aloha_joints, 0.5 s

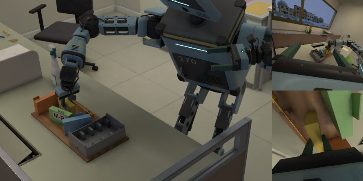R joints 130 65 -122 90 -102 80 -44, 487 -531 79, -11 -33 -94, 95 -32 0, 29. L joints 62 66 5 136 -74 45 3, 427 209 484, 53 -84 -7, -84 -54 8, 110. Torso joints 348. Base. Camera 1651 731 1164, -69 -49 -52, -56 83 -4
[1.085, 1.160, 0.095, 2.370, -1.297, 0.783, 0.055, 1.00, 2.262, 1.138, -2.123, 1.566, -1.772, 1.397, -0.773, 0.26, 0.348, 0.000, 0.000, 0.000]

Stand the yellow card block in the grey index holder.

[1.084, 1.159, 0.096, 2.369, -1.296, 0.784, 0.053, 1.00, 2.360, 1.148, -2.050, 1.598, -1.697, 1.583, -0.658, 0.19, 0.348, 0.000, 0.000, 0.000]
